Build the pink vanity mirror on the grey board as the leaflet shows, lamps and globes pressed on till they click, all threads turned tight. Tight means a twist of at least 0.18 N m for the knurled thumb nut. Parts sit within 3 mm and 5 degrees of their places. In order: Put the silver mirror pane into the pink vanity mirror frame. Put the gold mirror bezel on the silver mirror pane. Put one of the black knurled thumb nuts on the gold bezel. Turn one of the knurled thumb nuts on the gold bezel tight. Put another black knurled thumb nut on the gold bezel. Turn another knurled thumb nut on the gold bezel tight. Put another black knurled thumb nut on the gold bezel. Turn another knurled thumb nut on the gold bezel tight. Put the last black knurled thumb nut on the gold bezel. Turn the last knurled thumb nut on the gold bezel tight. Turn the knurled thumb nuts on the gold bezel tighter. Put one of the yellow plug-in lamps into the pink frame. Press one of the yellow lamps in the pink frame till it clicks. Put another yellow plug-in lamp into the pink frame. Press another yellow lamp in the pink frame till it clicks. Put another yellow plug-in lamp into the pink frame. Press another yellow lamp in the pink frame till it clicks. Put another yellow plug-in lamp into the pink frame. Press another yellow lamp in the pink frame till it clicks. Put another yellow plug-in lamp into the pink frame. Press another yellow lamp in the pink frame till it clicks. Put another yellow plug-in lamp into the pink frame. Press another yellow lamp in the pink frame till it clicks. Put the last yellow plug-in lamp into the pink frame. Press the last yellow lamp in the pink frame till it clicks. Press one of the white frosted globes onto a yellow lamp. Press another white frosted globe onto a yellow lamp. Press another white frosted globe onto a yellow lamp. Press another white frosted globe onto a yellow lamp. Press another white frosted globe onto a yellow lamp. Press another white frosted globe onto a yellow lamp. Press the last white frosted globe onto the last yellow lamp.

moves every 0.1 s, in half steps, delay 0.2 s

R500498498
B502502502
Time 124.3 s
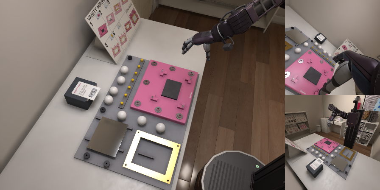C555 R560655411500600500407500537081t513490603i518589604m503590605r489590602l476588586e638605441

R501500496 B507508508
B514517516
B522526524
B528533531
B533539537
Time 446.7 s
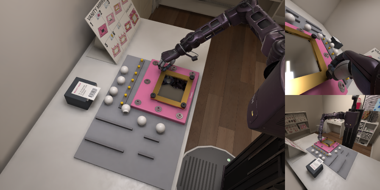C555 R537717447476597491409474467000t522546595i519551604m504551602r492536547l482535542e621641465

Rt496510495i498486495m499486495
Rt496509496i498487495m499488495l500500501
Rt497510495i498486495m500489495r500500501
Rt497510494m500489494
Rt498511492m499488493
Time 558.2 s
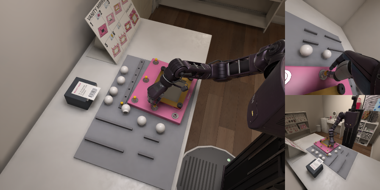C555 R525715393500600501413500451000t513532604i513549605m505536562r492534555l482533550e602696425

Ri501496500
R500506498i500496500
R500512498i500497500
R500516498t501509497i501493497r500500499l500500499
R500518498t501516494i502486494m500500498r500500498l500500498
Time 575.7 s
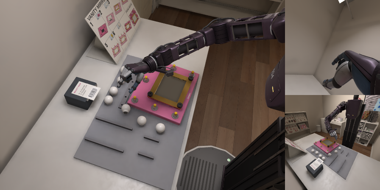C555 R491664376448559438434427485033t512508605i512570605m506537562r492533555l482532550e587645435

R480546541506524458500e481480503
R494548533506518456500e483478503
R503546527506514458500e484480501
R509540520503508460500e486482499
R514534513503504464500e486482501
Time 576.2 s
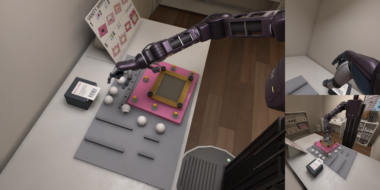C555 R483676389459578452411455503033t512508605i512570605m506537562r492533555l482532550e581640436

R519528508502500466500e487482502
R522522504502498470500e488486500
R520514500499496473500
R519510497498496479500
R515506497499496484500
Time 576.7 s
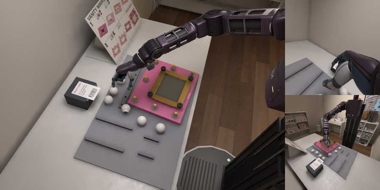C555 R488686393485588455401486505033t512508605i512570605m506537562r492533555l482532550e578635436

R513504496498498487500
R509502496499498494500
hold
hold
hold
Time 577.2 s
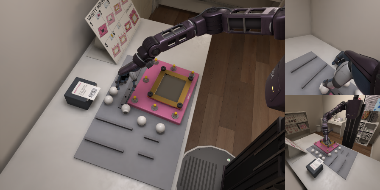C555 R492688392498588453400500503033t512508605i512570605m506537562r492533555l482532550e577633436

R500504498
R500516498e498514500
R500532498e498530502
R500544498e498544500
R500550498e501548496
R503546496e500544498
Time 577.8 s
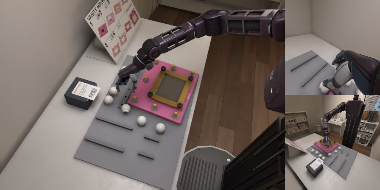C555 R492692392498588453400500502033t512508605i512570605m506537562r492533555l482532550e576637436

R503544496e500542500
R500538498e500542500
R500538498e500540500
R500538498e500540500
R500538498e500540500
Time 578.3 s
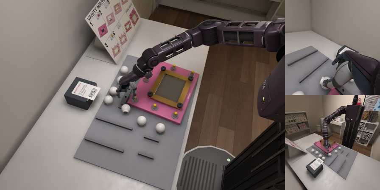C555 R492704392498588453400500503033t512508605i512570605m506537562r492533555l482532550e577648435

R502538498e500540500
R502532498e500536502
R502522498e499530506
hold
hold
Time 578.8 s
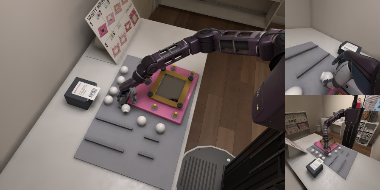C555 R492714393498588453400500503033t512508605i512570605m506537562r492533555l482532550e577659435

hold
R501500496
hold
Ri500501500m500500501
Rt500497500i501505500m499500507
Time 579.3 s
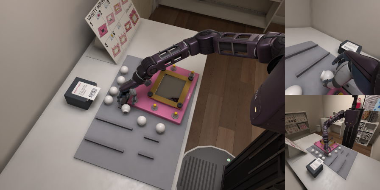C555 R492715393498588453400500503033t512508605i512570605m506537562r492533555l482532550e577660436

Rt500490501i504511501m499506524
Rt500485499i505513500m499528538
Rt500485498i505511499m501548535
Ri503508498m501545519
Ri503505499
Rm500512499
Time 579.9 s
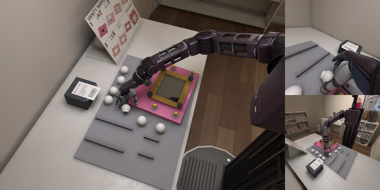C555 R492715393498588453400500503065t512495604i517584606m505560601r492533555l482532550e577661436

Rm500505500
Rt500507501i500496501m500494500
Rt500517501i500488500m500487500
Ri500488500
Rt500507500i500492499m500489500
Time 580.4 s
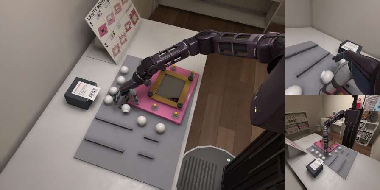C555 R492715393498588453400500503081t512491603i520587605m505588605r492533555l482532550e577661436

Rt500504500m500495500
Rt500504500i500499500m500499500
Rt501511500i500495500m500498500r500501499l500501499
Rt500503500i500498500r500501500l500501500
Rt500498500i500498500m500498500r500500501
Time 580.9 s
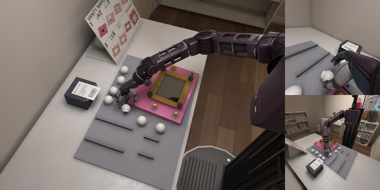C555 R492715393498588453400500503055t512507604i520575605m505573605r492533555l482532550e577661436

Rr500500501
Rt500496500
hold
R500510498494500499500
R498524498486498499500
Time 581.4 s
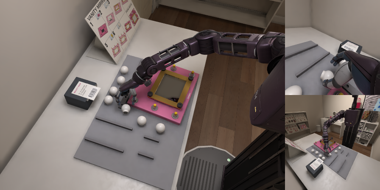C555 R492715393498588453400500503051t512508604i520572605m505571605r492534556l482533550e577661436

R496534497486498499500
R496536499488500500500
R498532500
R500528502498500500500
R500516500
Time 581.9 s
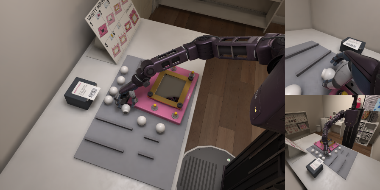C555 R491720392500584446400500501052t512507604i520572605m505571605r492534556l482533550e576665431

hold
hold
hold
Rt500505500i500495500m500495500
hold
Rt500505500i500495500m500495500
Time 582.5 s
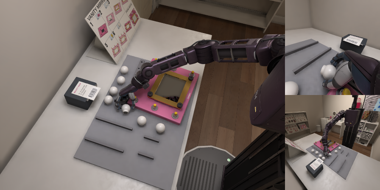C555 R491725393500583444400501502052t512507604i520572605m505571605r492534556l482533550e576668429

Rt500504500i500495500m500495500
Rt500504500i500495500m500495500
Rt500504500i500495500m500495500
Rt500504500i500495500m500495500
Rt500499500i500495500m500495500
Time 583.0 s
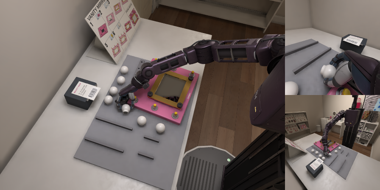C555 R491725393500583444400501502038t513513604i520564605m505564605r492534556l482533550e576668429

Rt500504500i500499500m500499500
Rt501513498i499496499m500496498r500500498l501500499
Rt502522495i499494498m500493497l501500498
Rt502522495i499491498m500491497r500500497
Rt501522495i499489498m500489497l500500498
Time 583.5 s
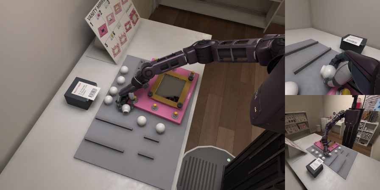C555 R491725393500583444400501502034t513514605i520561605m505561605r492534555l482533550e576668429

Ri499488498r500500498l500500498
Rr500500498
Rr500500498l500500498
hold
R501494496502500500500t502522494r500500498l500501498
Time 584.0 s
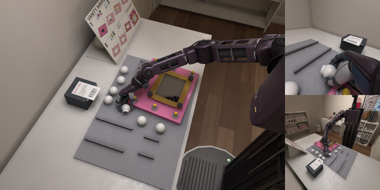C555 R491725393500583444400501502032t513516605i520561605m506560605r492534552l482533546e576668429

R499482492506498501500
R498476487514496503500
R498478487524494504500r500501498l500501498
R498486487533492508500
R499490486537490509500
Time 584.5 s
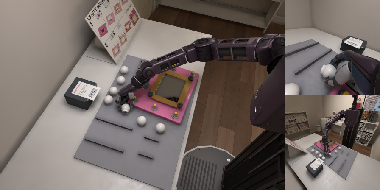C555 R490723392500585448400500500032t513516604i520561606m506560605r492534549l482534544e575665430

R501492484537490507500
R501494486537492507500r499501499
R500494488539492509500
R500496488539490509500
R499496486539490507500e483490485
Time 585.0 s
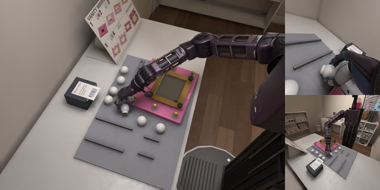C555 R490721390497597478401494491032t513516604i520561606m506560605r492535547l482535543e572660431

R499496486539492507500e481490480
R501496486539492507500e484494479
R501498486537490507500e484498477
R500500488537490507500e484500477
R501498486539490509500e484500475
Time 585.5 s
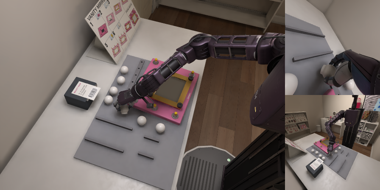C555 R489720388490599512402492481032t513516604i520561606m506560605r491535547l482535542e568659426

R501498486539490509500
R503500486539492507500
R503502486537492507500
R501502486537492507500
R500504490539492507500
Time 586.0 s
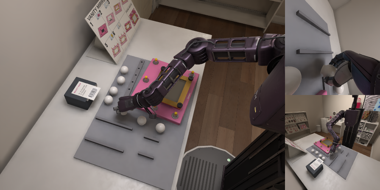C555 R489720386480588544405494470032t513516604i520561606m506560605r491535547l482535542e564659419

R502506490539492507500
R502512490531492506500
R501518492522494504500
R501516494513496505500
R501508496
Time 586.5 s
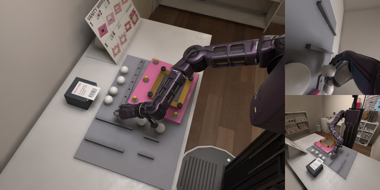C555 R488721384471568568408499462032t513516604i520561606m506560605r491535547l482535542e562661410

R502502498
hold
hold
hold
hold
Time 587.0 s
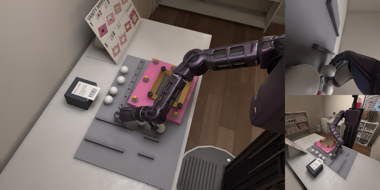C555 R488723384469563571408500460032t513516604i520561606m506560605r491535547l482535542e562663408

hold
hold
R502506500
R502510498
R502508498
R500502498
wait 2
Rt502511498i499494499m500495498
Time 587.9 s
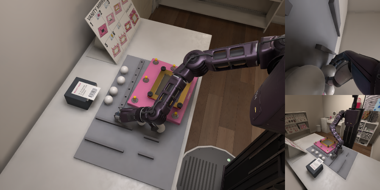C555 R488725384469563571408500460032t513516604i520561606m506560605r491535547l482535542e562664407

Rt500501500i500500501m500499500
Rt500498500i500502500m500502500
Rt500496500i500504500m500504500
Rt500491500i500511499m500511500r500500501l500500501
Rt500490500m500512500r500499505l500498504
Rt500494500m500508500r500499504l500499503
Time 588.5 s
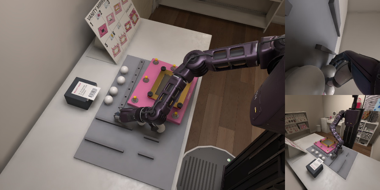C555 R488725384469563571408500460037t513513604i520563606m506563605r491535547l482535542e562664407

Rl501498505
R503490496t500501500r501498503l500500503e493488503
R503476493496500497500m500499500
R503470493489500494500l500500501
R503472496479500490500r500501503l501499502
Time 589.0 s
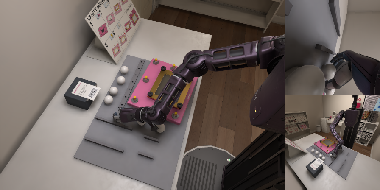C555 R488724384469563571408500460055t513505605i520573605m506573605r491534552l482533548e562663408

R500478502472502487500
R497482504466502486500
R497486506466500486500
R499488506466500486500
R499488506466500486500
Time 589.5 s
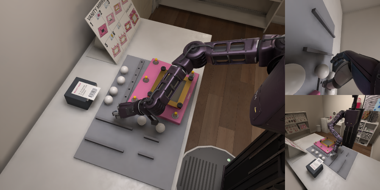C555 R489718383476578557408501461054t513506605i520573605m506572605r492534556l482533550e562658415

R499488506466500486500
R497488506466500486500
R497488506466500486500
R497490506466500486500
R499490506466500486500
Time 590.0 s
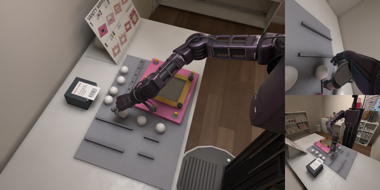C555 R488716384488595530408501460054t513506605i520573605m506572605r492534556l482533550e564655423

R499490504470500486500e502488511
R499492504478500490500
R500494502487500494500
R500498498494500497500
hold
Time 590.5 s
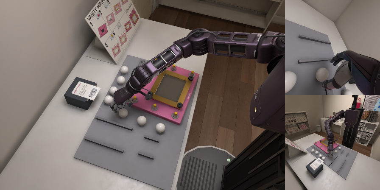C555 R488714385499600503408501460054t513506605i520573605m506572605r492534556l482533550e565652426

hold
hold
R503498496500504500500
R505498497500508502500
hold
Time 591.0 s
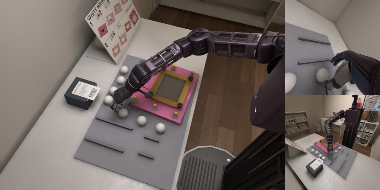C555 R488714385501600500408501460054t513506605i520573605m506572605r492534556l482533550e565652426

R502498498500502500500
hold
hold
R499520496
R499540496
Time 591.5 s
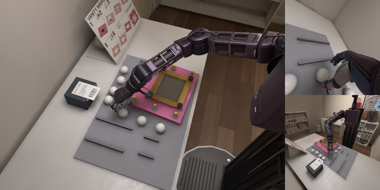C555 R488714385500600500407500463054t513506605i520573605m506572605r492534556l482533550e565652427

R501548496
R500542498
R500526498
hold
hold
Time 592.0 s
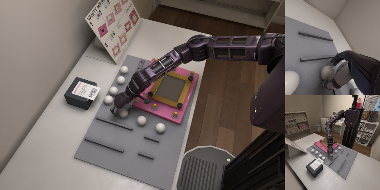C555 R488724385501600500407501463054t513506605i520573605m506572605r492534556l482533550e565657423

Rt500505500i500495500m500495500
hold
Ri500495500m500495500
Rt500504500i500495500m500495500
Rt500504500i500495500m500495500
Rt500504500i500495500m500495500
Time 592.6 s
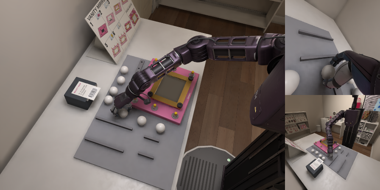C555 R488724385500600500407500463045t513510605i520568605m506568605r492534556l482533550e565658422

Rt500504500i500495500m500495500
Rt500504500i500495500m500495500
Rt500499500i500495500m500499500
Rt500507499i499497500m500496499
Rt501521495i499492498m499491496r500500498l500500498
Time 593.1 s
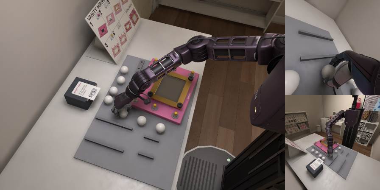C555 R488724385500600500407500463036t513514605i520562605m506562606r492534556l482533550e565658422

Rt503534489i498487496m499485494
Rt504536487i498484495m499483493r500500497l501500498
Rt504536487i498482495m499482493l501500498
Rr500500498
Rt503535487r500500498l500500498
